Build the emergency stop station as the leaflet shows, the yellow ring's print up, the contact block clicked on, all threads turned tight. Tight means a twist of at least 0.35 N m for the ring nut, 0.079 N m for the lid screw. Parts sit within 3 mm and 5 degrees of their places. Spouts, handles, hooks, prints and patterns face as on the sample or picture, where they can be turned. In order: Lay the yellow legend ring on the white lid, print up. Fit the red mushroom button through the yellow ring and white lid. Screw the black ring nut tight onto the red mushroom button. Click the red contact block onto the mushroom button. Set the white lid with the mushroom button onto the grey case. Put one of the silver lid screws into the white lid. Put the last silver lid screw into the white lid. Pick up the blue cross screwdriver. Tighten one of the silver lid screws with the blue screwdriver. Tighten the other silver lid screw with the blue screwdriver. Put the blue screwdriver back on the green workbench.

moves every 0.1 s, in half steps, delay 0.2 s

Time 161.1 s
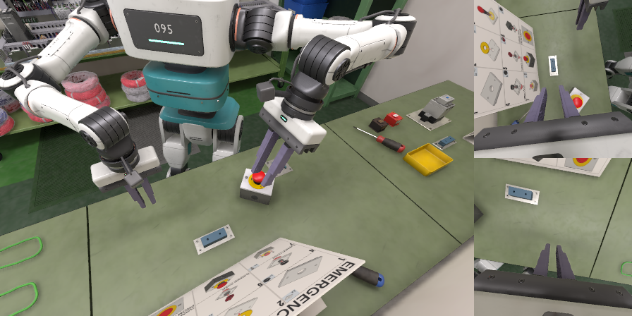C549 R443630322500600500413500451016e381569364 L521601322473595484458503591031e591545387

L569536479500536490500
L571540474500538490500
L570542470498538490500
L569548464500536490500
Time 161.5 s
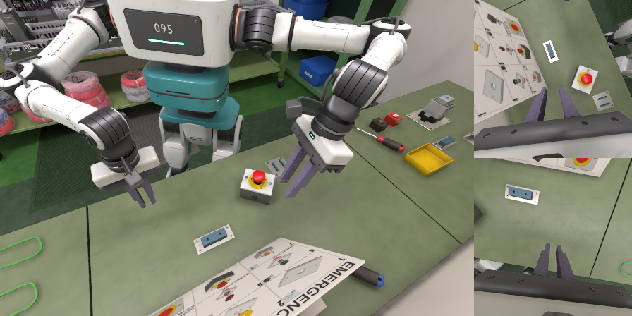C549 R443630322500600500413500451016e381569364 L536608318476597490484506599031e592547388

L570554458500536490500
L572560454501536492500e483500458
L569564452501532492500e475500447
L563566451501528492500e470500442
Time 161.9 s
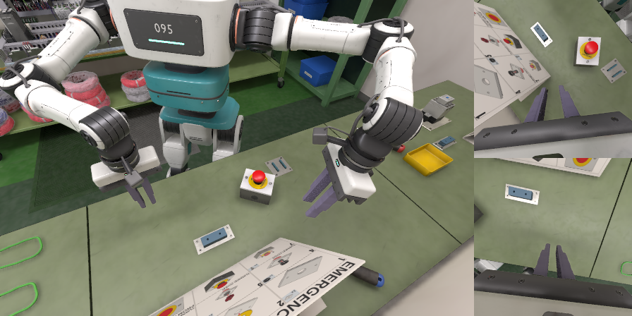C549 R443630322500600500413500451016e381569364 L552619310480598497513505599031e589546381

L556564448501526492500
L547562454501522494500
L536556462501516496500
L525550470501512496500
